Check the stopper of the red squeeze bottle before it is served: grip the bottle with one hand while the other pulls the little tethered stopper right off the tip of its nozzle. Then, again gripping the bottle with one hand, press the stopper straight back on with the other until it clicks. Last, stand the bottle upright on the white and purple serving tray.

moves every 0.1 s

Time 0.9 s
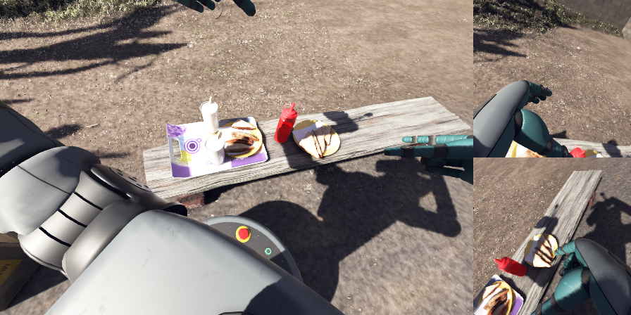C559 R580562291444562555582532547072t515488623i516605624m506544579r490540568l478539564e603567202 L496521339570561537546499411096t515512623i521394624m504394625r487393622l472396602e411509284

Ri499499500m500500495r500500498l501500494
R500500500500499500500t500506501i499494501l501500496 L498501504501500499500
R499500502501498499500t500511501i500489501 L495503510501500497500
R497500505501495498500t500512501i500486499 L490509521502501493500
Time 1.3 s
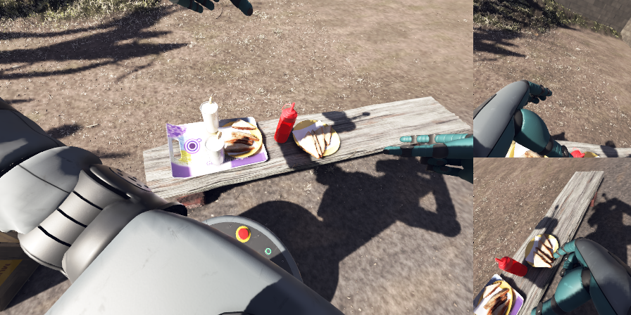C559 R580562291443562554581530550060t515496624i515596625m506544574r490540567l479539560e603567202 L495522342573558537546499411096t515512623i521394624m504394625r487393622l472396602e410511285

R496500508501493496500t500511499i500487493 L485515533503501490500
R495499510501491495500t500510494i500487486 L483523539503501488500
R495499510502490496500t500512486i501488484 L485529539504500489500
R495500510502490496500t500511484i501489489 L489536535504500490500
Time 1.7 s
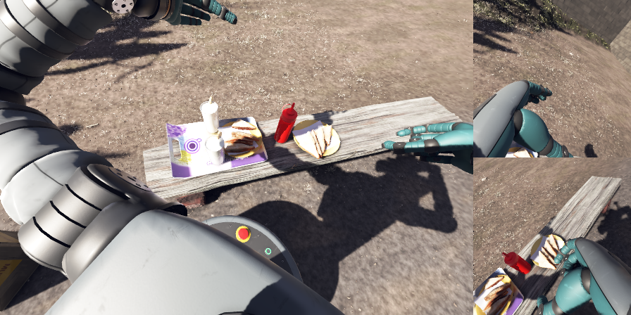C559 R578562295440565548575525561035t516511616i516578610m506544574r490540567l479539560e603568206 L489532359582543538544496410096t515512623i521394624m504394625r487393622l472396602e405536292

R495500510502490495500t501510487i502490495 L492542531503499492500
R495499511502490495500t501511494i500497499 L496546525502498493500e507554501
R495499511501490496500i500498500 L500548519502499495500e507541496
R495499510501490496500t500507498i501491497m500500499r500501498l500500499 L505549514501499496500
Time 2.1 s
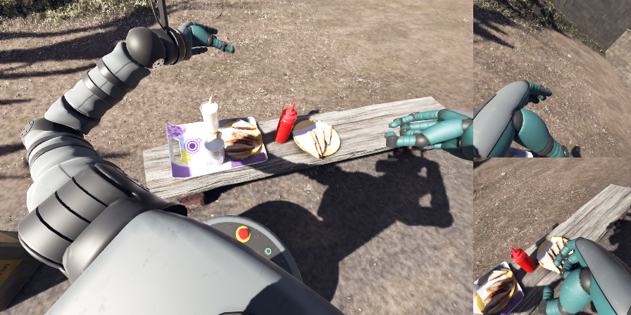C559 R576562300438568540568519571022t517521607i517573607m506544574r490540567l479539560e602568212 L488550369585535540545495411096t515512623i521394624m504394625r487393622l472396602e408561293

R495500510502490496500t500499500i500497500m500499500r500501500 L510550509501499497500
R495500510502490495500t501500500 L516549503501499497500
R495500510502490495500t500501501m500500501r500500501 L520547499501500498500
R495499510502490496500t500508498i501492497m500500499r500500499 L525544494502501499500
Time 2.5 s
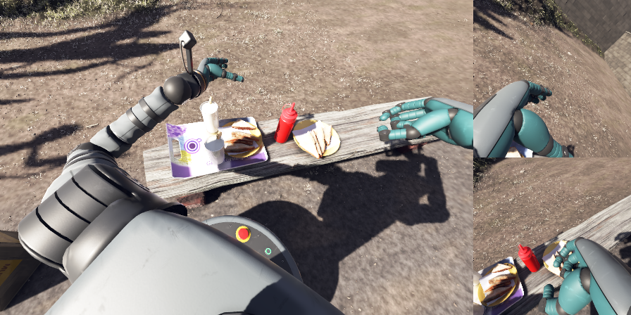C559 R573562304438572531555512583018t517524607i517569607m506543574r490541566l478539559e602568217 L496574371586531541545494411096t515512623i521394624m504394625r487393622l472396602e414578291

R495500510502490496500t501517494i503483492m500500497r500500497l501500497 L529541490e524537491
R495500511502490495500t500499500i500501501m500500501r500499500l501500501 L532537486502502500500
R495499511502490495500m500500502r500500501 L535533482502502500500
R494499510501490496500l500500502 L537529479502502500500
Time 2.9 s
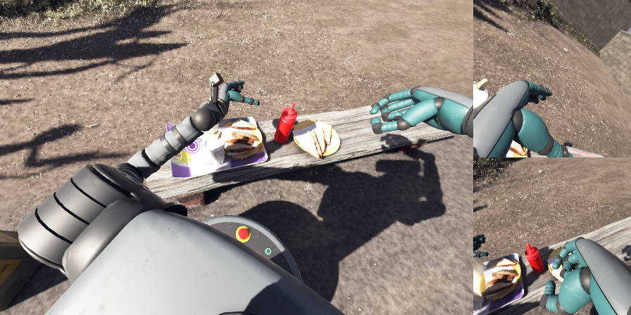C559 R571562309438575523542506591014t517526606i518567607m506543574r490540566l479539560e600567223 L511590364587529539542497409096t515512623i521394624m504394625r487393622l472396602e426594286

R495499510502491496500t500496501i499505501 L539524477503503500500
R495500510502491495500 L540525478503503499500e531523485
R494500510502490495500 L538528481502503500500e531520484
R494499510501490496500 L531531488501502500500e530516484
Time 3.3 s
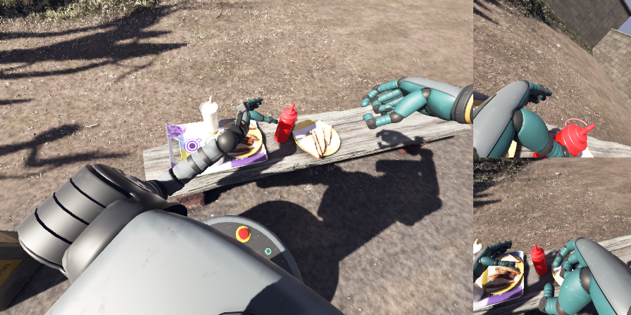C559 R568562314441579516528502596017t517524606i517570608m506543575r490540566l479539560e599566229 L528602356589528536538500407096t515512623i521394624m504394625r487393622l472396602e440604278

R495499509501492497500 L522533497e526512486
R497499506501494497500 L514529501e519508490
R498500504501496498500 L508519502
L503510501
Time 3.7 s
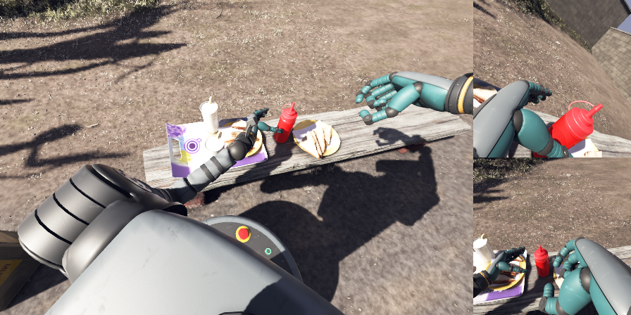C559 R567563316442581512520500598017t517524606i517570608m506543575r490540566l479539560e597565234 L533613356589527536538500407096t515512623i521394624m504394625r487393622l472396602e449608274

hold
hold
hold
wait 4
L506502502501500499500t500497501i500503501m500503500r500503500l500502501
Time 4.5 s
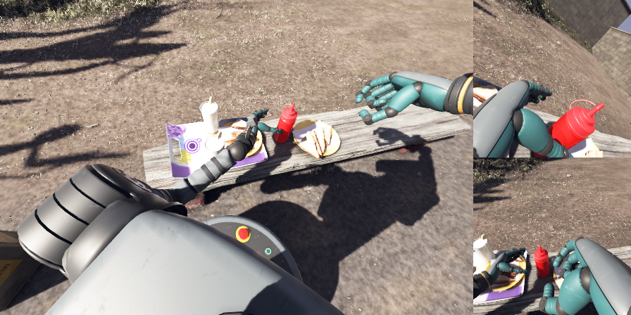C559 R567563316442581512520500598017t517524606i517570608m506543575r490540566l479539560e597565234 L533613356589527536538500407096t515512623i521394624m504394625r487393622l472396602e449609273

L513507505501500498500t500492501i500508501m500509500r500509500l500506503
L521511508502500497500t500488501i500511501m500512500r500512500l500508504
L526514511502500497500t500494500m500511500r500511500
L529513511501500497500t500496500i500504500m500505500r500505500l500504502
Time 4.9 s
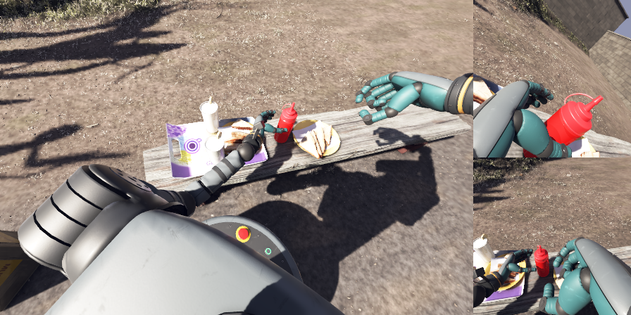C559 R567563316442581512520500598017t517524606i517570608m506543575r490540566l479539560e597565234 L542618360590523537538500407081t515502624i521405625m504405625r488405622l472403606e462610272

L528510511501500498500t500495501i500502500r500503500l500503502
L524507509t500480501i500510501m500504500e533494504
L519504507t500496500i500501500m500501500e523493507
R499499500 L514501505t500486500i500507501m500505500e517494506
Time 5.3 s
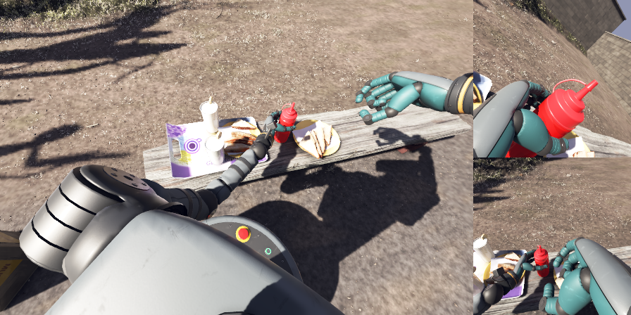C559 R567562316442581512520500598017t517524606i517570608m506543575r490540566l479539560e597565234 L553621364591521537537501407064t515490625i521412626m504409625r488408622l472407608e476608273

L511500504t500509499i500496499m500499500e513495505
L507500503e508496504
L504500501t500510499i500496499e504497503
Le502499502
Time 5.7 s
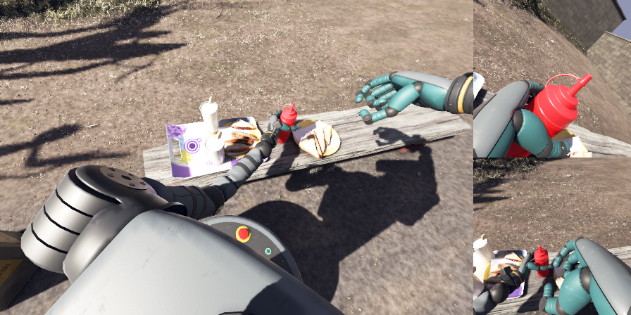C559 R567562316442581512520500598017t517524606i517570608m506543575r490540566l479539560e597565234 L557622365591521537538501407073t515497625i521408625m504408625r488408622l472408608e480606275

hold
L499499500500500499500
hold
hold
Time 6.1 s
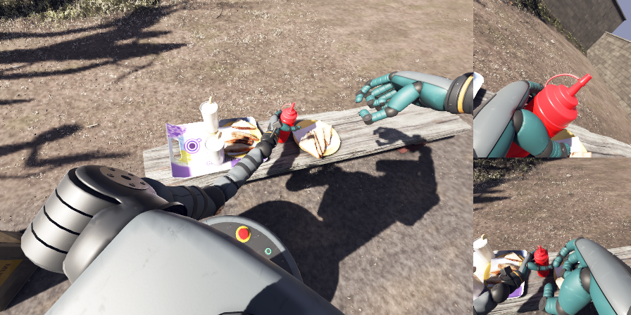C559 R567562316442581512520500598017t517524606i517570608m506543575r490540566l479539560e597565234 L557622365591521537538500407075t515498624i521408625m504408625r488408622l472408608e480606275

Lt500496500i500503500m500503500r500503500l500503501
Lt500494500i500506500m500505500r500505500l500505501
Lm500505500r500505500l500506501
Lt500495500i500506500m500505500r500505500l500498500
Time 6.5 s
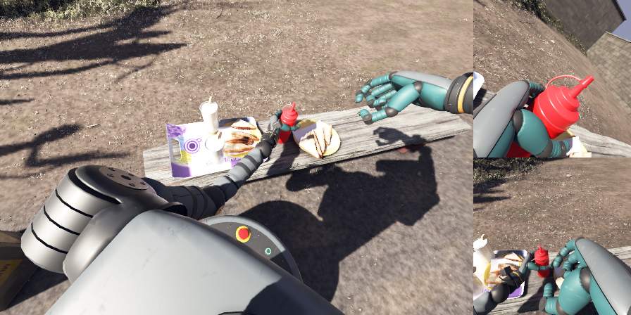C559 R567562316442581512520500598017t517524606i517570608m506543575r490540566l479539560e597565234 L556622365591521537538500407065t515494624i521413625m504412625r488412622l473414610e480606275

Lt500495500i500505500m500505500r500505500
Lt500495500i500505500m500505500r500505500
Lt500495500i500505500m500505500r500505500
Lt500501500i500505500m500505500r500505500
